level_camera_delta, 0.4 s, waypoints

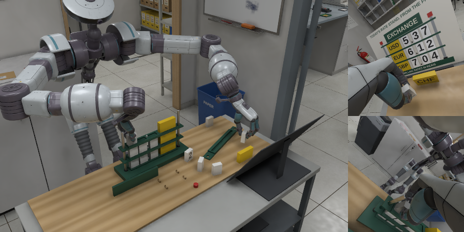R -190 785 1168, 20 97 13, -62 2 79, 14, tips 23 39 153, 31 73 155, 7 74 155. L 336 882 1329, 0 100 0, -85 0 53, 14, tips 22 -40 153, 29 -75 154, 6 -74 154. Base. Camera 988, 0 51 86, 100 0 0

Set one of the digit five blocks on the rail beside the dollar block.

R500500500500500500486t502522493i499485495m500492497 L500482500500500500486t502478493i500515495m500509496 B500500500
